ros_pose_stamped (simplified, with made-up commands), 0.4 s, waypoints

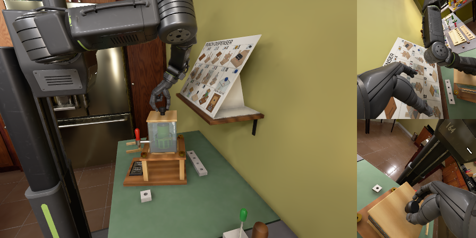R 374 -26 329, 9 -1 -100, -99 12 -9, 33, tips 13 16 105, 20 62 105, 6 62 105, -8 33 56, -18 33 50. L 494 101 553, 0 0 -100, -50 87 0, 79, tips 12 7 104, 20 -86 105, 6 -85 105, -8 -33 55, -18 -33 50. Base. Camera 243 -731 549, 26 90 -36, 96 -29 -2
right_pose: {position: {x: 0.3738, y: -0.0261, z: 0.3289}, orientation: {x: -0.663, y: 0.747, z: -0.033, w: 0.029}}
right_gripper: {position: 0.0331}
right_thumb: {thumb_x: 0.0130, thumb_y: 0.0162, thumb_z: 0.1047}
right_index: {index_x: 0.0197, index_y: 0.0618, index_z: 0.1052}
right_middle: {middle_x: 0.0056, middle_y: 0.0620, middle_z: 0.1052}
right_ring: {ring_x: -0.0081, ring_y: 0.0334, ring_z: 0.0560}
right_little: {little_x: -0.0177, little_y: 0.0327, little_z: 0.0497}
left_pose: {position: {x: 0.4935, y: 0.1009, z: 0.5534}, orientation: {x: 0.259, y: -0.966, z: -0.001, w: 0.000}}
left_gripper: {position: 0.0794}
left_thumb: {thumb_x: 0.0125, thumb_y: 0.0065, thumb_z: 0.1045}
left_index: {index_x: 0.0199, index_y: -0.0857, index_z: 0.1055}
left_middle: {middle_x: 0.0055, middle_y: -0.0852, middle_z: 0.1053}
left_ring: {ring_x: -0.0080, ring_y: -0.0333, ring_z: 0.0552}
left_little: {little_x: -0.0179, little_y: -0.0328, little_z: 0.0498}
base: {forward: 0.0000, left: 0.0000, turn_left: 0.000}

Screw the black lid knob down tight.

right_pose: {position: {x: 0.3735, y: -0.0265, z: 0.3253}, orientation: {x: -0.621, y: 0.782, z: -0.035, w: 0.027}}
right_gripper: {position: 0.0103}
right_thumb: {thumb_x: 0.0149, thumb_y: 0.0415, thumb_z: 0.0976}
right_index: {index_x: 0.0187, index_y: 0.0495, index_z: 0.1023}
right_middle: {middle_x: 0.0045, middle_y: 0.0500, middle_z: 0.1012}
right_ring: {ring_x: -0.0081, ring_y: 0.0334, ring_z: 0.0534}
right_little: {little_x: -0.0177, little_y: 0.0327, little_z: 0.0477}
left_pose: {position: {x: 0.4937, y: 0.1007, z: 0.5534}, orientation: {x: 0.259, y: -0.966, z: -0.001, w: 0.000}}
left_gripper: {position: 0.0795}
left_thumb: {thumb_x: 0.0125, thumb_y: 0.0060, thumb_z: 0.1045}
left_index: {index_x: 0.0198, index_y: -0.0852, index_z: 0.1055}
left_middle: {middle_x: 0.0055, middle_y: -0.0854, middle_z: 0.1053}
left_ring: {ring_x: -0.0080, ring_y: -0.0334, ring_z: 0.0553}
left_little: {little_x: -0.0175, little_y: -0.0329, little_z: 0.0491}
base: {forward: 0.0001, left: 0.0001, turn_left: 0.000}
